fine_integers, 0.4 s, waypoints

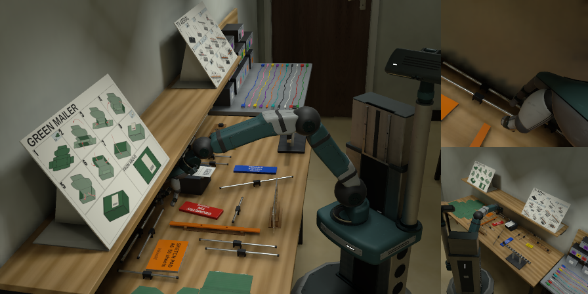R 659 -288 88, 26 13 -96, 69 -72 9, 13, tips 15 26 125, 15 65 126, 6 43 74. Base. Camera 1220 1070 1025, -45 -77 -45, -84 53 -7
65921,-28834,8800,-28560,-11685,-4495,1284,1471,2642,12475,1534,6545,12570,585,4306,7418,0,0,0

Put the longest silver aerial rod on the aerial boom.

75233,-27614,6585,-27937,-11292,-4747,160,1556,3253,12377,1596,5832,12474,578,4320,7423,-4,0,-3
